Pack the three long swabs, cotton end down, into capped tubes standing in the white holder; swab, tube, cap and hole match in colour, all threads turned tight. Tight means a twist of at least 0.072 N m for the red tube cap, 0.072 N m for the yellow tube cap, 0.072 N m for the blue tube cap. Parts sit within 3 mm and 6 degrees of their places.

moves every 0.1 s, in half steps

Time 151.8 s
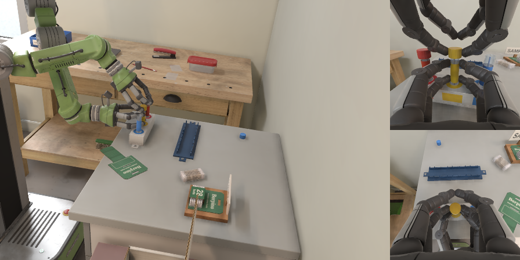C530 R470638531570571491487500401000t518493646i518507646m482518646r482482647e355603508 L467652531600500503503500400012t518513646i518486646m482486646r482513646e371604579

R498498500500504500500t500484501i500516501m500505500r500494500
Rt500484501i500517501m500506500r500493500
R499498502500502500500m500506501
R499498502500502500500i500505500m500503500
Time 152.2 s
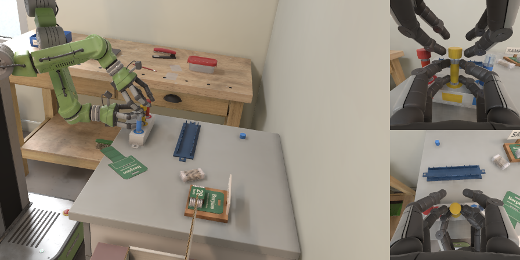C530 R470638531570571490485501401032t518476647i518524647m482524647r482476646e355603509 L467652531600500503503500400012t518513646i518486646m482486646r482513646e371604579

R498496500m500501500r500499500
R496494501499500504500
R494492500499498513500
R491492498500490533500
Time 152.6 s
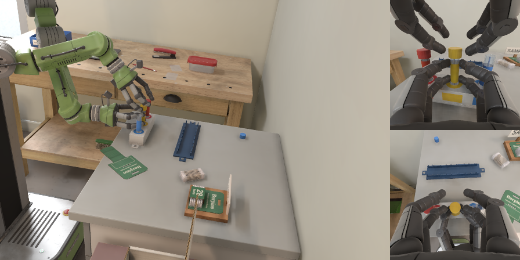C530 R469637531565576490486499401033t518476647i518524647m482524646r482475646e357602509 L467652531600500503503500400012t518513646i518486646m482486646r482513646e371604579

R487496499500482558500
R485496499498476577500
R485498499499472587500
R487496499497462581500
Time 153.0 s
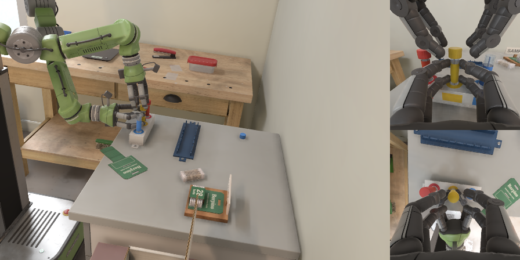C530 R465638530516599497507496400033t518476647i518524647m482524646r482475646e377589513 L467652531600500503503500400012t518513646i518486646m482486646r482513646e371604579

R491496498496450567500
R493500496497450544500
R495504495499456521500
R495508497500472506500
